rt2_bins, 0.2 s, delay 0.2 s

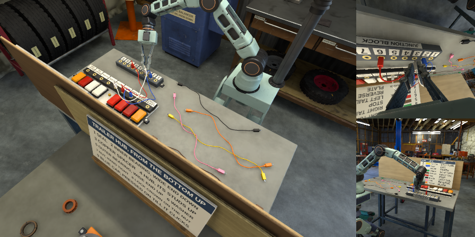R 286 -496 77, 61 33 -72, -48 88 0, 12. Base. Camera 941 139 836, -50 -31 -81, -56 83 3

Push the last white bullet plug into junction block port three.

0 128 128 124 128 128 128 255 128 128 128
